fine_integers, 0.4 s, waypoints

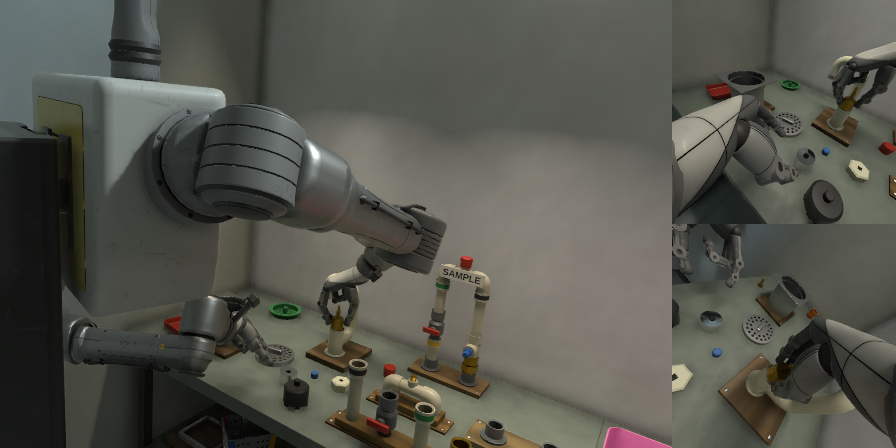R 613 156 109, 6 1 -100, -50 86 -2, 28, tips 15 28 134, 26 72 137, 7 71 135, -11 46 60. L 388 138 90, 63 -23 -74, -34 -94 0, 33, tips 13 -17 134, 16 -84 135, 6 -47 80, -11 -44 71. Base. Camera -203 -706 633, 65 72 -23, 75 -65 9
61270,15570,10946,-8012,29720,-61,2753,1481,2785,13434,2565,7222,13654,653,7093,13515,-1088,4638,6010,38768,13794,9005,27745,-4817,10743,3280,1305,-1678,13387,1617,-8435,13547,645,-4720,7991,-1063,-4354,7102,0,0,0

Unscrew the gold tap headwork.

61422,15439,10746,978,30712,150,3630,1426,2482,13399,2599,7680,13605,652,7551,13514,-1083,4408,6870,38788,13778,8995,27777,-4881,10703,3259,1326,-1611,13387,1617,-8431,13545,621,-4675,7934,-1063,-4339,7038,-4,63,0
